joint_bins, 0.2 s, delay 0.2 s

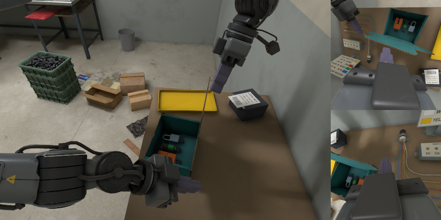R joints 51 19 -73 68 -17 -16 62, 670 24 194, 61 55 -57, 65 -76 -5, 0. L joints 102 31 -125 64 -54 44 -27, 612 229 331, -8 -42 -90, -38 85 -37, 0. Torso joints 605. Base. Camera 729 -185 651, -39 59 -70, 83 56 1

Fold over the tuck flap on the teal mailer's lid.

128 128 128 127 128 128 128 0 129 136 132 145 128 118 134 0 128 128 128 128
